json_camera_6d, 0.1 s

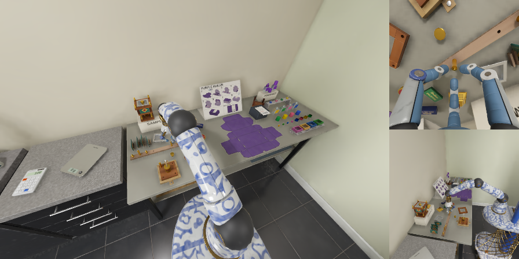R -165 69 892, 0 71 70, -71 -49 50, 26, tips 0 -21 146, 18 10 146, -18 11 147. Base. Camera 759, 0 -71 -70
{"arm": {"position": [-0.165, 0.069, 0.892], "rotation": [-0.704, 0.497, -0.507, -0.710, -0.493, 0.504], "gripper": 0.026, "thumb": [0.000, -0.021, 0.146], "index": [0.018, 0.010, 0.146], "middle": [-0.018, 0.011, 0.147]}, "base": [0.000, 0.000, 0.000]}

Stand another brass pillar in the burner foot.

{"arm": {"position": [-0.166, 0.078, 0.901], "rotation": [-0.705, 0.495, -0.509, -0.710, -0.491, 0.506], "gripper": 0.026, "thumb": [0.000, -0.019, 0.146], "index": [0.017, 0.010, 0.146], "middle": [-0.017, 0.010, 0.147]}, "base": [0.000, 0.000, 0.000]}
